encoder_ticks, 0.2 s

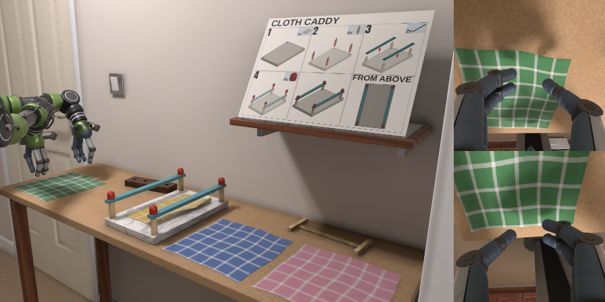R joints -40 2 93 33 -69 125, 389 110 90, 0 2 -100, -1 -100 -2, 36, tips 0 -27 146, 12 26 147, -12 26 147. L joints -4 20 69 44 -87 92, 587 103 90, 0 -6 -100, -1 -100 6, 37, tips 0 27 145, 12 -26 147, -12 -26 147. Torso joints 769. Base. Camera -299 -1231 501, 79 57 -24, 59 -81 1
1596,2076,3105,2419,1261,3475,36,0,-27,146,12,26,147,-12,26,147,2004,2278,2832,2543,1059,3094,37,0,27,145,12,-26,147,-12,-26,147,769,0,0,2048

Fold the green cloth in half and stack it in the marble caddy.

1575,2098,3035,2415,1311,3467,36,0,-27,146,12,26,147,-12,26,147,2013,2284,2782,2522,1087,3058,36,0,27,145,12,-27,147,-12,-27,147,769,0,0,2048
